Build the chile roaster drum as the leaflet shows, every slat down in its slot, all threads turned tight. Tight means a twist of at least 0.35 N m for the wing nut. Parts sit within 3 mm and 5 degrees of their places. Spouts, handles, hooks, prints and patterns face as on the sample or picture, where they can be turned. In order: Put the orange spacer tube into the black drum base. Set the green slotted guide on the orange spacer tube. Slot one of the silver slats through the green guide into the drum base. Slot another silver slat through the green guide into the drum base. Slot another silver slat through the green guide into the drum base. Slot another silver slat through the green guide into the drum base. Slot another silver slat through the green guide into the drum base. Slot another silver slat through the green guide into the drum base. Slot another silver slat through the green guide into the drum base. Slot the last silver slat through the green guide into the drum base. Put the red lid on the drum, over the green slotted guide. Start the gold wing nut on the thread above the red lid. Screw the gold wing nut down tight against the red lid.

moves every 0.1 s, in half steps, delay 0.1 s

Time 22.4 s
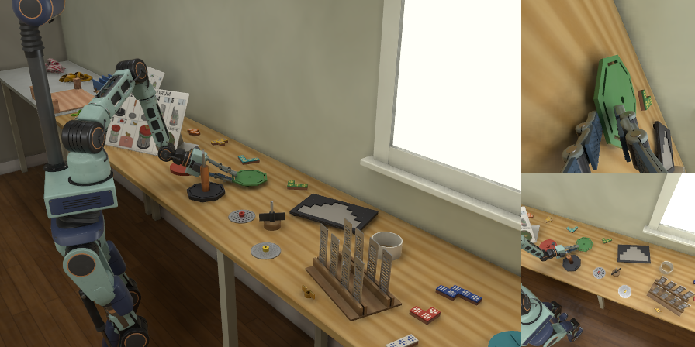C525 R462734754592539504539408502017e374622744

R506480502501500480494
R506486500501500486500
R504492500502500492500
R502494500
hold
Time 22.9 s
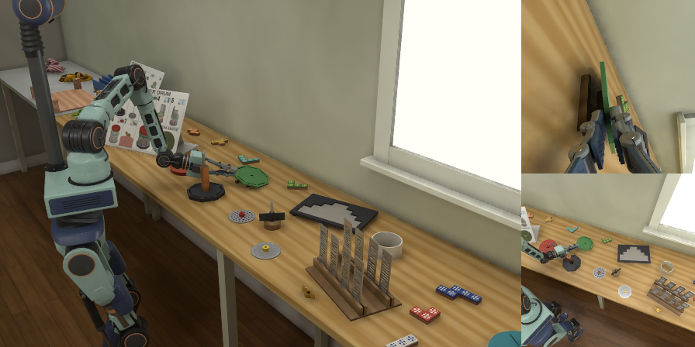C525 R464730754597526504526403501010e372627746

R500500500500500500495
R500500500500500500495
hold
hold
hold
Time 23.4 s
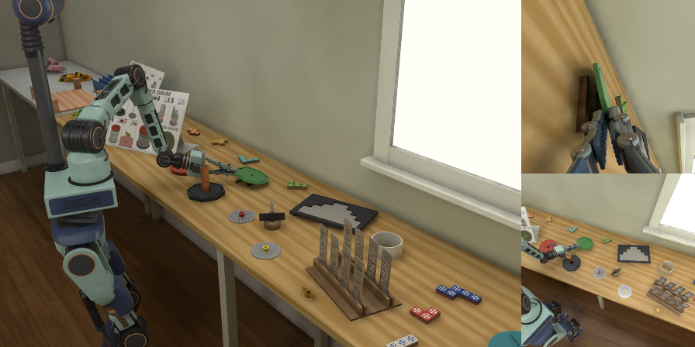C525 R464729754597526504526403501006e372626746

R500492500500500496500
R500486500500500492500
R500486500
hold
hold
R498498500500500496500
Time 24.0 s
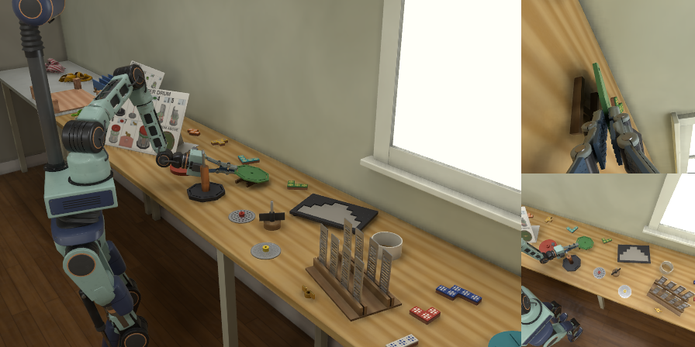C525 R464728754597523504523403501006e371626746

hold
R500498500
hold
hold
hold
